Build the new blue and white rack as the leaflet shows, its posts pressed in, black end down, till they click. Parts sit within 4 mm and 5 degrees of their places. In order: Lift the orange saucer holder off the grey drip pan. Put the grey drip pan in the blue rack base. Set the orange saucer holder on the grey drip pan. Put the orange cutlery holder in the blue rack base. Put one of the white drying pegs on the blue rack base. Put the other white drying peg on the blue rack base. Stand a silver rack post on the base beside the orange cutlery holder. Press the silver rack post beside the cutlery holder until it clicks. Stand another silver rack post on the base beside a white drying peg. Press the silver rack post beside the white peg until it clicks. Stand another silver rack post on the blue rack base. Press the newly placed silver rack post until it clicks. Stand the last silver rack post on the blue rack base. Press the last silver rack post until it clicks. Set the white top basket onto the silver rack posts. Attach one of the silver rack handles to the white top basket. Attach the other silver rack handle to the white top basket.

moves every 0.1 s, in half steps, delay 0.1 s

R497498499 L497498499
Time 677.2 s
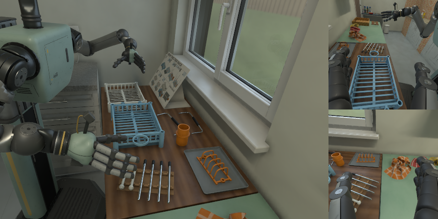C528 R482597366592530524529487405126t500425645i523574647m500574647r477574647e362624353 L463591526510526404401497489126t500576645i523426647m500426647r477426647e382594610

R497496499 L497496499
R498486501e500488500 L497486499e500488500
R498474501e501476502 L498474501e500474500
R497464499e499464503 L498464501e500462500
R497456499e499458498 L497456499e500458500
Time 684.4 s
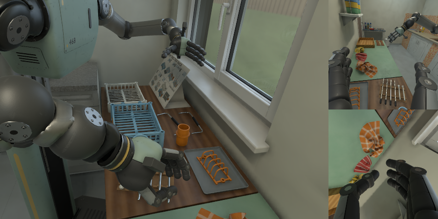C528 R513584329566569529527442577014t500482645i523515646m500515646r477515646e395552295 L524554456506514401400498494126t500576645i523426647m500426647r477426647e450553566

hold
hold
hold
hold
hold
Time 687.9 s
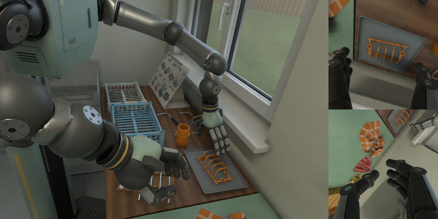C528 R512583330566569529527442577014t500482645i523515646m500515646r477515646e395552295 L558630426520598499457510590126t500576645i523426647m500426647r477426647e515540491

L514562506517510489500
L508536507508504494500
hold
hold
hold
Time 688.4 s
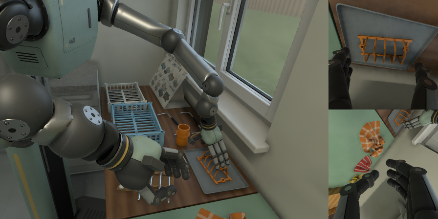C528 R512583330566569529527442577014t500482645i523515646m500515646r477515646e395552295 L562643427528595511464500593126t500576645i523426647m500426647r477426647e513544480

L507522510502500499500
L517546516
L516550514
L514538509t500498500i500502500m500502500r500502500
L507528505t500495500i500505500m500505500r500505500
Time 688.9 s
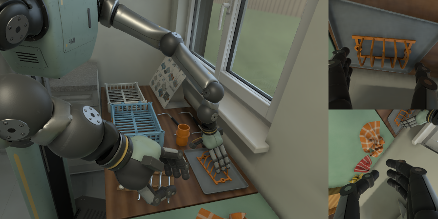C528 R512583330566569529527442577014t500482645i523515646m500515646r477515646e395552295 L565650429528595512464499593126t500576645i523426647m500426647r477426647e512548478

L505518504t500495500i500505500m500505500r500505500
L500508504t500498500i500501500m500501500r500501500
Lt500495502i500502501m500502501r500502501
L499498503t500500499i500501500m500501500r500501500
Lt500498500
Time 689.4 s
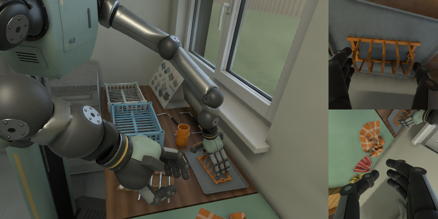C528 R512583330566569529527442577014t500482645i523515646m500515646r477515646e395552295 L567655429528595512464499593123t500571645i523430647m500430647r477430647e511550476

Lt500494502i500503501m500503501r500503501
Lt500499500i500501500m500501500r500501500
Lt500497499i500504499m500504499r500504499
Lt500501499i500503499m500503499r500503499
Lt500503499i500503499m500503499r500503499
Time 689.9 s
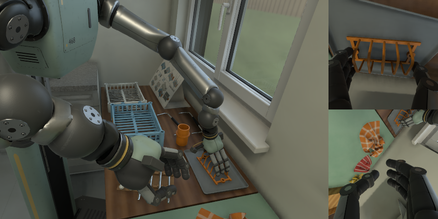C528 R512583330566569529527442577014t500482645i523515646m500515646r477515646e395552295 L567655429528595512464499593116t500567646i523434647m500434647r477434647e511550476

Li500498500m500505500r500498500
Lt500492502i500503501m500503501r500503501
Lt500484503i500507502m500505502r500507502
Lt500479503i500511502m500507502r500511502
Lt500482503m500510502
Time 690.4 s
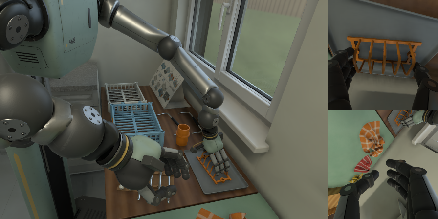C528 R512583330566569529527442577014t500482645i523515646m500515646r477515646e395552295 L567655429528595512464499593113t500567646i523436647m500437647r477436647e511550476

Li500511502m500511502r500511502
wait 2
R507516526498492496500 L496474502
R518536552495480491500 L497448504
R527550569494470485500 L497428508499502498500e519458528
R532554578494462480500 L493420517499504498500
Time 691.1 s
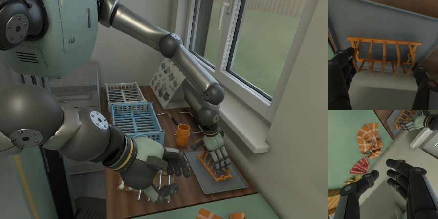C528 R514587335566568533520443579014t500482645i523515646m500515646r477515646e397553295 L567650429529595511464500593112t500566646i523436647m500437647r477436647e512548478

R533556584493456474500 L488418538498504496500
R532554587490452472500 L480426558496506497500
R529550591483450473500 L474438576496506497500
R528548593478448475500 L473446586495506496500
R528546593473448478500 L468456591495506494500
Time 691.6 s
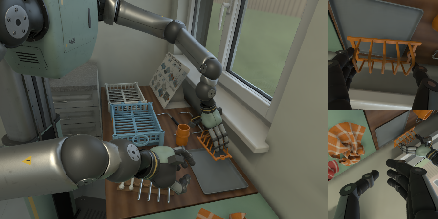C528 R524602357561558553475451583014t500482645i523515646m500515646r477515646e407564299 L563630441532594508469503595112t500566646i523438647m500436647r477437647e515537500

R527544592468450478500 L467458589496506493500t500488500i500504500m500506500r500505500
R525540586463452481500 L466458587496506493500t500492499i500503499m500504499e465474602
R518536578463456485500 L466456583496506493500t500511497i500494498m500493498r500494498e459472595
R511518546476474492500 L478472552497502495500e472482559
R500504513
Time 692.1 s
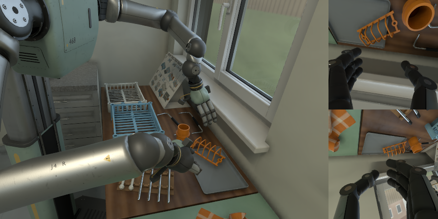C528 R531614381546566560432483571014t500482645i523515646m500515646r477515646e430573308 L555619464539592502475509596083t500548648i523447648m500448648r477447648e507530530

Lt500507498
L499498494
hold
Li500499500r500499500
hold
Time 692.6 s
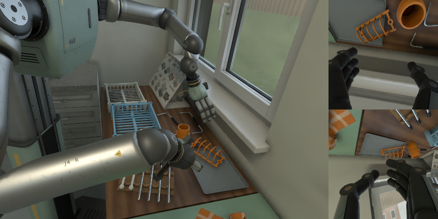C528 R531615383544568559430486570014t500482645i523515646m500515646r477515646e433573309 L554618466540592501475510596103t500561645i523441647m500440647r477441647e506530532

Lt500502500i500498500m500498500r500498500
Lt500506500i500495500m500495500r500495500
Lt500509500i500491500m500491500r500491500
Lt500511500i500489500m500489500r500489500
Lt500510500i500490500m500490500r500490500
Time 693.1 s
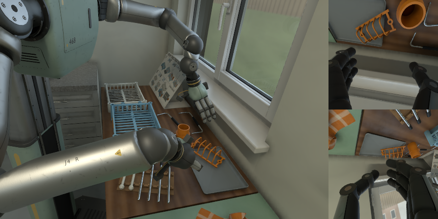C528 R531615383544568559430486570014t500482645i523515646m500515646r477515646e433573309 L555618466540592501475510596113t500566645i523436647m500436647r477436647e506530532

hold
Lm500498500
hold
hold
hold
L502512483497492506500
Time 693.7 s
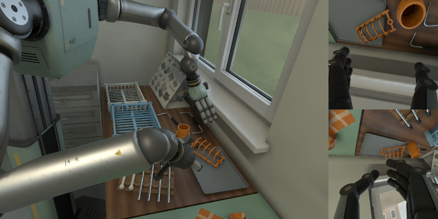C528 R531615383544568559430486570014t500482645i523515646m500515646r477515646e433573309 L555618466540592501475510596126t500576645i523426647m500426647r477426647e506530532

L506526463492482515500
L508532451490472523500
L509532444490466528500
L511538438502462521500e539506388
L512544440515460512500e541494353
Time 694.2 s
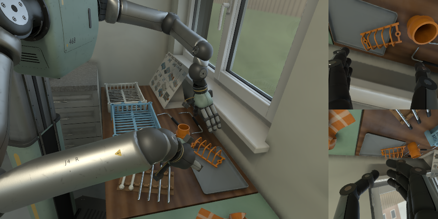C528 R531615383544568559430486570014t500482645i523515646m500515646r477515646e433573309 L556624456524597501455510589126t500576645i523426647m500426647r477426647e511534519

L514546448524462503500e529494339
L515548463526466498500e512500345
L513548486521476496500e499506381
L512544505512484498500e491516426
L506528511e492516463
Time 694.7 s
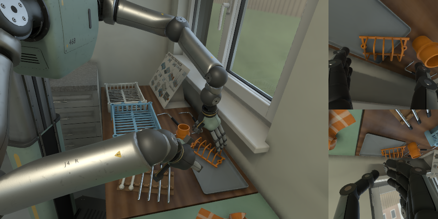C528 R531615382544568559430485570014t500482645i523515646m500515646r477515646e433574309 L560638445516595526429493570126t500576645i523426647m500426647r477426647e517533482

hold
L499500503
hold
hold
hold
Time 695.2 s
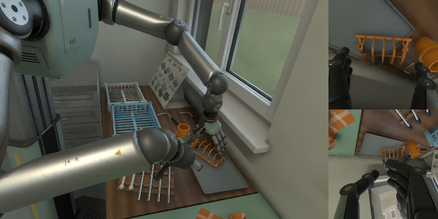C528 R531615383544568559430486570014t500482645i523515646m500515646r477515646e433573309 L561642446515595528427492568126t500576645i523426647m500426647r477426647e516535478

hold
L500518509
L504538516
L504544516
L505538513t500498500i500502500m500502500r500502500
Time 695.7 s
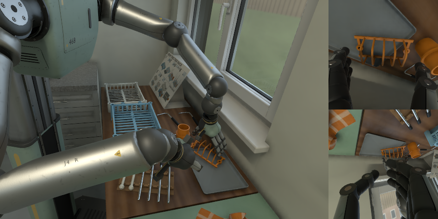C528 R531615383544568559430486570014t500482645i523515646m500515646r477515646e433573309 L562646447515595528427491568126t500576645i523426647m500426647r477426647e515538477

L502528512t500495500i500505500m500505500r500505500
L501518511t500495500
L499510507t500496500i500504500m500504500r500504500
Lt500497501i500501500m500501500r500501500
Lt500501500
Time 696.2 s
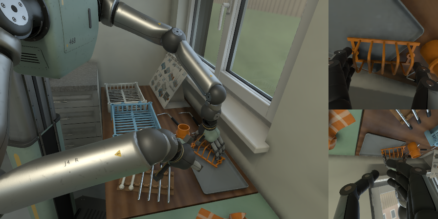C528 R531615383544568559430486570014t500482645i523515646m500515646r477515646e433573309 L563653450515595528427491568122t500571645i523431647m500431647r477431647e513543476

Lt500499500
Lt500493502i500503501m500503501r500503501
Lt500498500i500502500m500502500r500502500
Lt500497499i500505499m500504499r500505499
Lt500498499i500503499m500503499r500503499
Lt500503499i500503499m500504499r500503499
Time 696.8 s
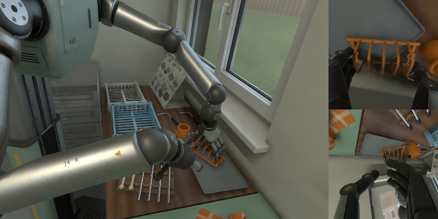C528 R531615383544568559430486570014t500482645i523515646m500515646r477515646e433573309 L563653450515595528427492568115t500568645i523435647m500435647r477435647e513543476

Lt500501500i500501500m500501500r500501500
Lt500493502i500504501m500503501r500504501
Lt500484503i500507502m500506502r500507502
Lt500480503i500509502m500509502r500509502
Lt500483503i500510502m500509502r500510502
Lt500482503i500511502m500511502r500512502
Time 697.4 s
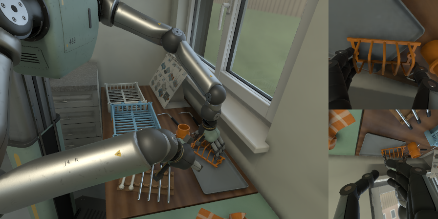C528 R531615383544568559430486570014t500482645i523515646m500515646r477515646e433573309 L563653450515595528427492568112t500566646i523436647m500437647r477436647e513543476

Li500512502
Li500511502
Lr500511502
R498500505497498499500 L496492502
R506512520488492495500 L496470502
R515526537479482490500 L498444501499500498500
R520534548470472486500 L497422490494506497500
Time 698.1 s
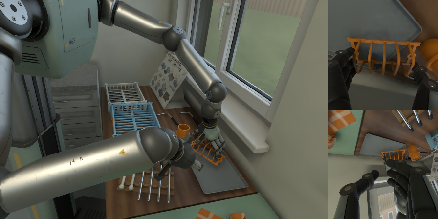C528 R532617385543570557426491567014t500482645i523515646m500515646r477515646e434574310 L563649449516595528427492568111t500567646i523437647m500438647r477437647e514541477

R520538552462466484500 L494414476486512494500e518438547
R518538552460462485500 L489410465480518492500
R514536549460460489500 L481412467478520491500
R512536545461462493500 L475424491479520490500
R511534548462464497500 L472434519486522489500
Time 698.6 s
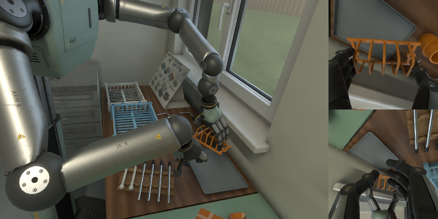C528 R538628398535583545409519537014t500482645i523515646m500515646r477515646e451575320 L560627442525596511437508577111t500567646i523437647m500438647r477437647e518526493

R510534549464466501500 L469444557494522489500
R511536546463468503500 L469448584501522488500e475460603
R510538545464472505500 L470452599506520490500
R510538542464474505500 L472456602509518491500
R511548535464472505500 L475456603509518491500
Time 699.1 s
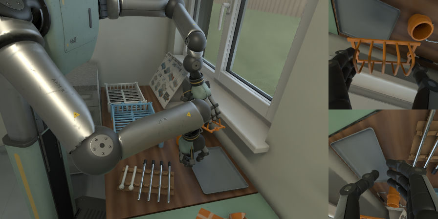C528 R541639410522595523403522500014t500482645i523515646m500515646r477515646e472572338 L553612461536593503455515588111t500567646i523437647m500438647r477437647e512515521

R513556529466474504500 L476452598509516491500
R510558520473480500500 L479450581507514492500e446478578
R507554510484486499500 L482452561503510494500e451480562
R504534500493494499500 L488470529e472490533
L494488505502502499500e491494509
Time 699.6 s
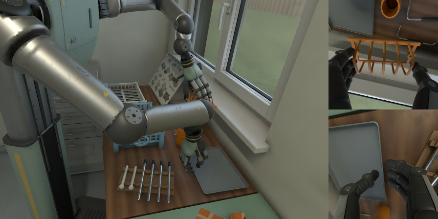C528 R544654416516599504404517477014t500482645i523515646m500515646r477515646e482568357 L549601483543590502468513594111t500567646i523437647m500438647r477437647e498509545

hold
R498498496
hold
hold
hold
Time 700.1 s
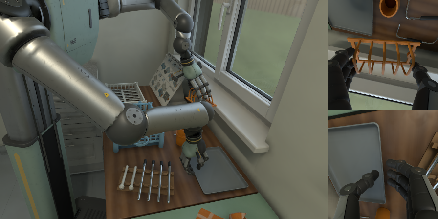C528 R544655415517599504404517477014t500482645i523515646m500515646r477515646e483569358 L549600483543590502468513594111t500567646i523437647m500438647r477437647e497509546

R496498500
hold
hold
hold
hold
R503514501
